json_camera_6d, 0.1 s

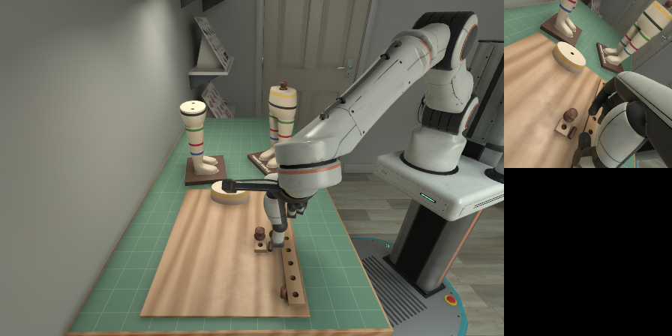R 51 145 604, -2 86 50, 0 -50 86, 22, tips 24 36 155, 24 97 157, 9 61 105, -14 57 94, -30 56 85. Base. Camera 492, 1 -87 -50
{"arm": {"position": [0.051, 0.145, 0.604], "rotation": [-1.000, -0.018, -0.009, 0.001, -0.503, 0.864], "gripper": 0.022, "thumb": [0.024, 0.036, 0.155], "index": [0.024, 0.097, 0.157], "middle": [0.009, 0.061, 0.105], "ring": [-0.014, 0.057, 0.094], "little": [-0.030, 0.056, 0.085]}, "base": [0.000, 0.000, 0.000]}

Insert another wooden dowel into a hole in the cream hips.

{"arm": {"position": [0.053, 0.149, 0.605], "rotation": [-0.997, -0.057, 0.058, 0.079, -0.494, 0.866], "gripper": 0.022, "thumb": [0.024, 0.036, 0.155], "index": [0.023, 0.097, 0.156], "middle": [0.009, 0.061, 0.106], "ring": [-0.014, 0.057, 0.093], "little": [-0.030, 0.056, 0.085]}, "base": [0.000, 0.000, 0.000]}
